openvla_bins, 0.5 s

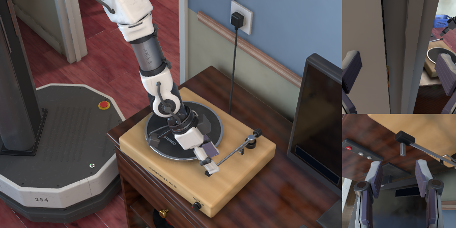R 100 110 1378, 52 66 53, 5 -65 76, 46. L 16 -656 1677, 55 65 -52, -83 44 -34, 96. Camera 1254, -3 -67 -74

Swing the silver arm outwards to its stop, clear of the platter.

114 101 107 127 128 129 254 128 128 128 128 128 128 255
